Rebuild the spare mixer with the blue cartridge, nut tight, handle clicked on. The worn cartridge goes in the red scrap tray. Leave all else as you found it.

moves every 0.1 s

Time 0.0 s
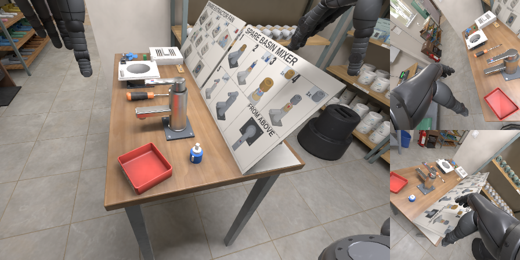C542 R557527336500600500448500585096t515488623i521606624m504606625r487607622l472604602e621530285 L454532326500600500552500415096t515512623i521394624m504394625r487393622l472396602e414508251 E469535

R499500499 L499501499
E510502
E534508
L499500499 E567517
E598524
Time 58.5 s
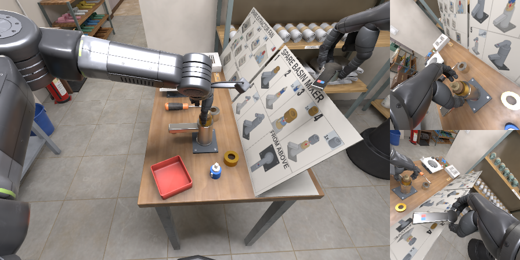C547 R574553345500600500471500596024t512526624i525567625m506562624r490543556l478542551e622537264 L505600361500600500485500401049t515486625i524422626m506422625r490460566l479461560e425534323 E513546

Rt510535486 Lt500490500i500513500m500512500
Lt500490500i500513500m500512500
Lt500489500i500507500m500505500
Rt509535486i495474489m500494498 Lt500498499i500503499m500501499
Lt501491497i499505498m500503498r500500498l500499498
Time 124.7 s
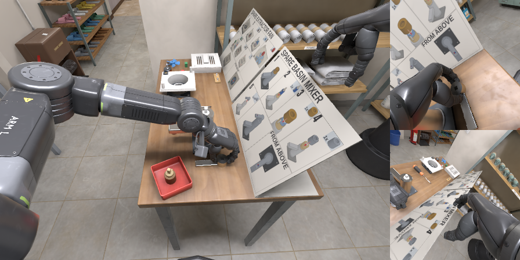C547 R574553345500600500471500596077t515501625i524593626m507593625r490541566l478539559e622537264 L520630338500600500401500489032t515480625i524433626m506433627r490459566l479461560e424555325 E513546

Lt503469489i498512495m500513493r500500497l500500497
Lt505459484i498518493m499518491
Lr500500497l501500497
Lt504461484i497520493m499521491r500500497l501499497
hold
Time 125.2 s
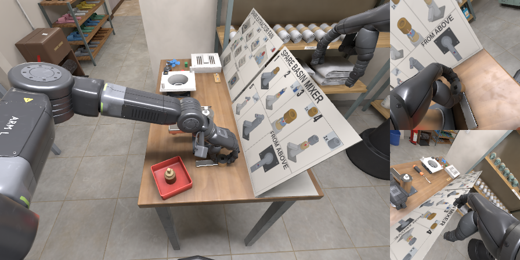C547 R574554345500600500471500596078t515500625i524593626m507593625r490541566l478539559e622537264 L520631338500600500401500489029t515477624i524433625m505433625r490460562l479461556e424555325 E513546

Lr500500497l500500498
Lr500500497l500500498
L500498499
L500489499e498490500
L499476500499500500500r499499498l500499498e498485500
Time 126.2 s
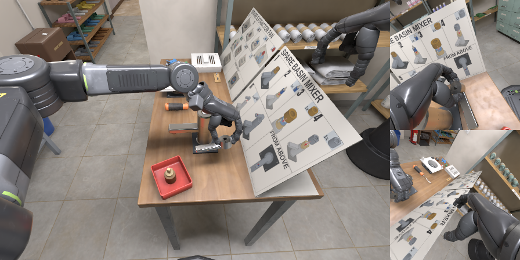C547 R574553345500600500471500596078t515500625i524593626m507593625r490541566l478539559e622537264 L520602338511595469402505482029t515477624i524433625m505433625r490458556l478459551e419551323 E513546

R498499499 L496453506458492483500
R491494496502499500500 L496460505456492481500e497538496
R481487492504497500500 L496464504455492480500e501553493
R469479488509493501500 L496468502456492479500e503565487
R460473485514488503500 L496469501457492478500e506570480
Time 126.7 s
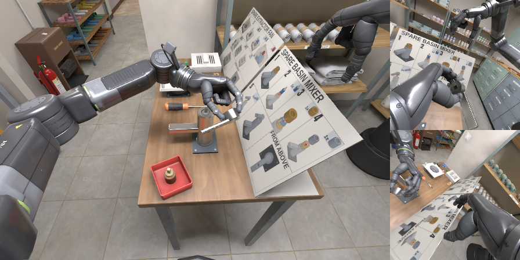C547 R566548343499600507467493594078t515500625i524593626m507593625r490541566l478539559e622535264 L519577339544536418410517459029t515477624i524433625m505433625r490457556l478458550e418574319 E513546

R457470482521483506500 L497468500457492476500e510572473
R456469481526479509500 L499466499458492475500e517572466
R457470481528476512500 L501460498459492474500e525567461
R457470482526477514500 L500454498462493474500e533558459
R459472483520482513500 L499453498470494479500e536543467
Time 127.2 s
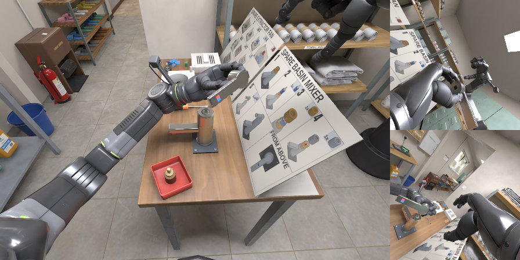C547 R542530335473585545441448562078t515500625i524593626m507593625r490541566l478539559e625540260 L519553339552452430426516434029t515477624i524433625m505433625r490457556l478458550e428609302 E513546

R461474486514486510500 L499453498477495483500e536528477
R468480490508491506500 L499462499485497488500e524512490
R477486493505495504500 L499474500491498493500e512503498
R488493496 L500486499
L500496499499500499500
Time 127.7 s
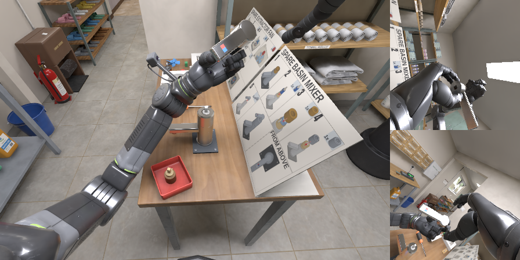C547 R527520330457574552440434544078t515500625i524593626m507593625r490541566l478539559e623540265 L518534340544427448433512427029t515477624i524433625m505433625r490457556l478458550e439616297 E513546

hold
hold
R499500500
hold
R497505502499500500500t500504500i500495500m500494500 Lt504461484i497521492
R493512507t500510500i500490500m500489500
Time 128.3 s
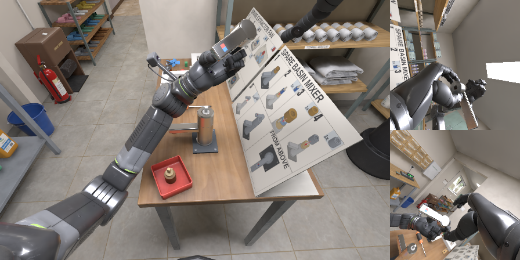C547 R526520331457574551440434545076t515501625i524592626m507592625r490541566l478539559e622540265 L518534340544427448433512427029t515477624i524433625m505433625r490457556l478458550e439616297 E513546

R489517511499500499500t500510500i500489500m500488500
R488520512t500510500i500489500m500488500
R489518511t500509500i500489500m500488500
R490516509t500509500i500488500m500488500
R494510506t500509500i500487500m500488500
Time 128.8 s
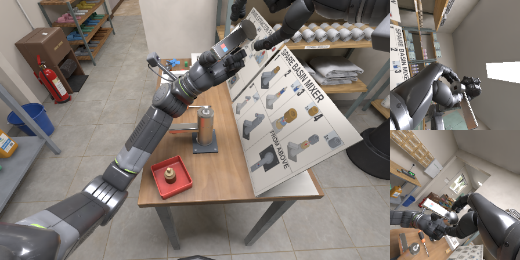C547 R521529336457575551439435545042t515516625i524574626m506573625r490541566l478539559e619544270 L518534340544427448433512427029t515477624i523433625m505433625r490457556l478458550e439616297 E513546

R497505502t500510500i500487500m500488500
R499502500t500511500i500494500m500501500
Rt501507498i499496498m500497498r500500499
Rt502523493i498490496m499489495r500500497l501500498
Rt503528491i497485495m499484494
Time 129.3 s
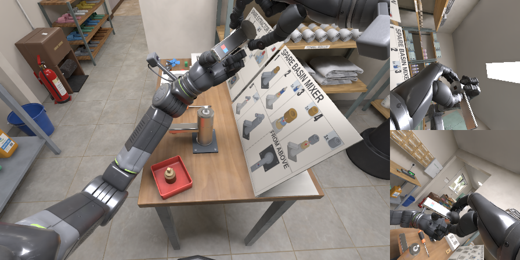C547 R520531337457575551439435545031t515522624i524567625m506568625r490541565l478539559e619544271 L518534340544427448433512427029t514477624i523433625m505433625r490457556l478458550e439616297 E513546

Rr500500497l501500497
Rt503528491i498483495m500484494r500500497 L500500499
Rl501500498
Ri498484495r500500497l500500498
hold
Rr500501497l500500498
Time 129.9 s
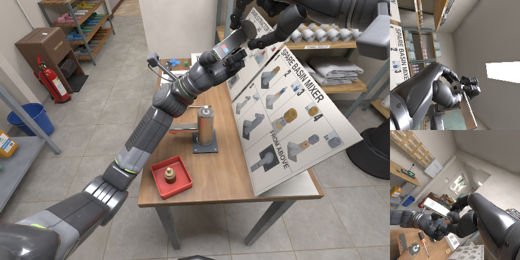C547 R520531337457575551439434545029t515522624i525566625m507567625r490540560l479539555e619544271 L518534340544427448433512427029t514477624i523433625m505433625r490457556l478458550e439616297 E513546

hold
Rr500501497l500501498
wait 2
Rr500501499l500501499 Lt502479494i499511497m501511496
Lt500499500i500501500m500501500
Lt500501500i500499500m500499500
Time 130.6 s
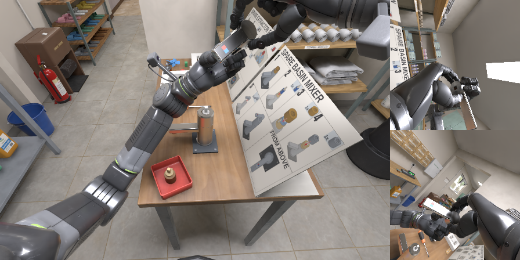C547 R520531337457575551439434545029t515522624i525566625m507567625r490542557l478541552e619544271 L519534340544427448433512427030t514478624i524433625m506433626r490457556l478458550e439616297 E513546

Lt500501500i499498500m499498500
Lt500501500i500498500m500498500
Lt501502500i500497500m500498500
Lt501507500i500491500m500492500r500501504l500501503
Lt502512500i500486500m501487500
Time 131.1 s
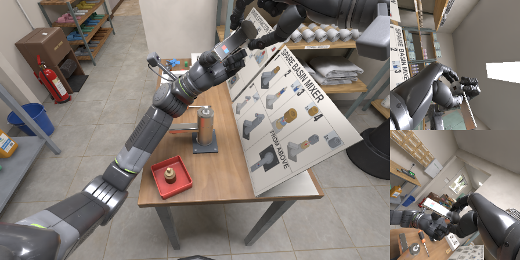C547 R520531337457575551439435545029t515522624i525566625m507567625r490542557l478541552e619544271 L518534340544427448433512427038t514481624i524428625m505428626r490457556l478459551e439616297 E513546

Lt502513500i500490500r500502507l501502506
Ll501501503
Li500499500r500500503
Lt500499500r500500502l500500502
Lt500496500r500500502
hold
Lt500496500r500500502l500500502
Lt499497500r500501501
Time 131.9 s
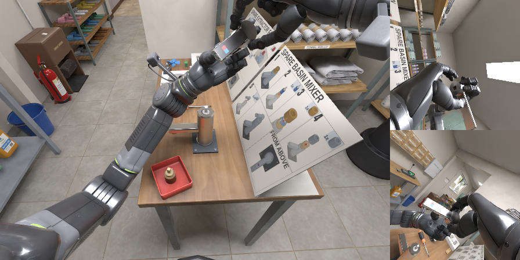C547 R520531337457575551439435545029t515522624i525566625m507567625r490542557l478541552e619544271 L518534340544427448433512427058t516491624i524418625m506417626r490459565l478460558e439616297 E513546

R500499498 L499503501
R502496496 L496506503t499498500
R503493494 L493509505t500499500
R505491493 L489511506t501500500e502506492
R504492494 L485512505502499502500t500501500e498506492
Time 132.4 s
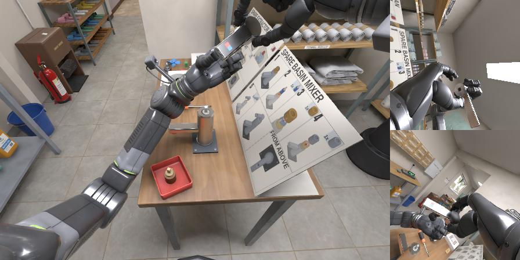C547 R522528335457575551439435545029t515522624i525566625m507567625r490542557l478541552e620543269 L516537342544427448433512427056t515488624i524418625m506417626r490460566l478460559e439618295 E513546

R502495496t505532489i497483494m499483493r500501499l500501499 L481511502505497505500e485501496
Rt505536486i496481493m499481492 L472511500512494511500e465493502
Rt506540484i496479492m498480491 L462512499520491519500e447483506
R499501500t505539484 L460512498526488525500e437472507
L463509497528486530500e433462507
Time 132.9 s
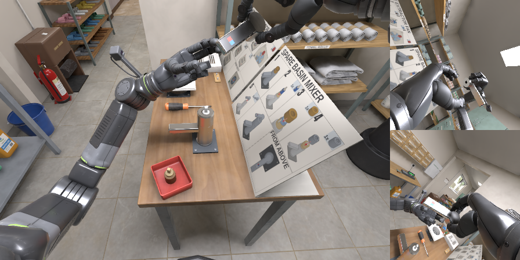C547 R522527335457575551439435545028t516523624i524566625m505566625r490543556l478542551e620543269 L501545342568459440440515422056t515489624i524418625m506417626r490460566l478460559e418611296 E513546

Ri497478492 L469506497527486534500
L473505496526486537500
R503500505499501500500 L476504495524486537500
R507503516498503499500 L478504495522485539500
R506508530496506497500t503538485e491493512 L481504495519485540500
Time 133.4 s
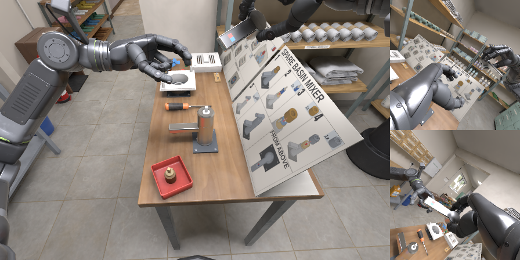C547 R524527338459576550440436547028t516523624i525566625m504566625r490543556l478542551e620543270 L487551341583539460451515414056t515489624i524418625m506417626r490460566l478460559e388582296 E513546

R501514545493511495500 L481505495517485541500
R490523547488517493500 L479507496515485542500
R476535540483522491500 L477509497512485543500
R467544528480527491500 L474511496510486541500e514467520
R466550518477531492500 L470515496507487539500e511471515
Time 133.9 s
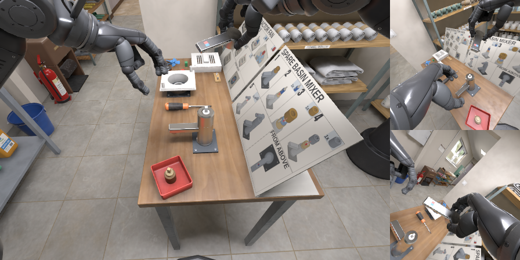C547 R516543359485592537454460579028t516523624i525566625m504566625r490543556l478542551e601534286 L472557340534594495469506405056t515489624i524418625m506417626r490460566l478460559e386559302 E513546

R471554510476531494500t502538485 L470515496504490531500e508481509
R477558505478528497500 L476512497502494520500
R484560503482522499500 L486509498500497512500
R490561501487516500500e476519513 L495505498
R496553500492511500500
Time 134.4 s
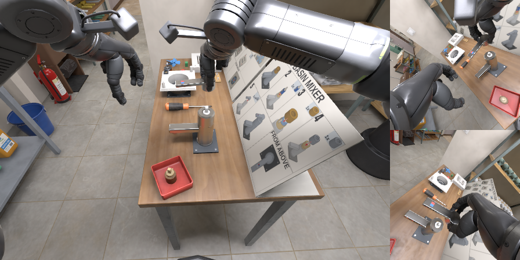C547 R506575361500600504494496600028t515523624i525566625m504566625r490543556l478542551e578537298 L460563339500600500479500402056t515489624i524418625m506417626r490460566l478460559e388554304 E513546

R499540499496506500500
R500525498
R500510499
R501502499
L501500499
hold
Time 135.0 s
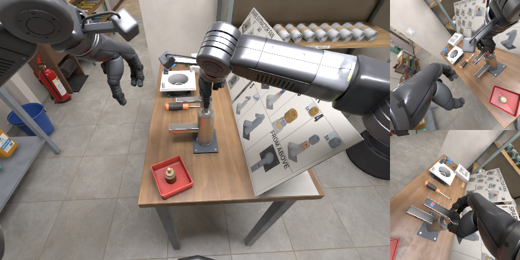C547 R505587361501600500500500600028t515523624i525566625m504566625r490543556l478542551e576543300 L460563339500600500479500402056t515489624i524418625m506417626r490460566l478460559e388554304 E513546

hold
hold
R502499499 L502500499
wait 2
L501501499
Ri496477491m501480491
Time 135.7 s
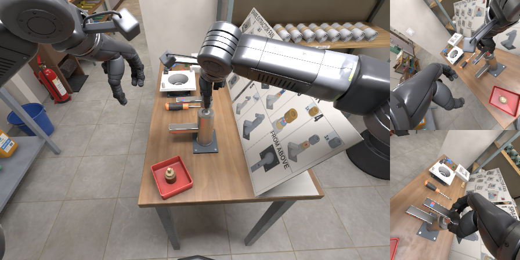C547 R506587361501600500500500600028t515523624i525566625m504566625r490543556l478542551e576543300 L461563339500600500479500402056t515489624i524418625m506417626r490460566l478460559e388554304 E513546

hold
R501503499
R500507499
R500509499
R500509499
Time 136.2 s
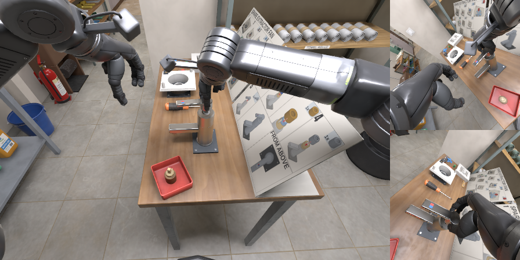C547 R506589361501600500500500600028t514523624i526565625m506566625r490543556l478542551e576544300 L461563339500600500479500402056t515489624i524418625m506417626r490460566l478460559e388554304 E513546

R501506499
hold
hold
hold
R500506499
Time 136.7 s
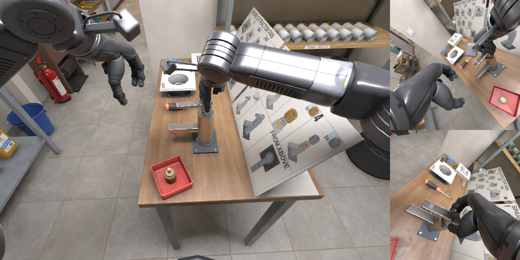C547 R506591361501600500500500600028t513523624i526565625m506566625r490543556l478542551e577545300 L461563339500600500479500402056t515489624i524418625m506417626r490460566l478460559e388554304 E513546

R500512499t506539485
R500513499
R500512499
R500513499
R500515499
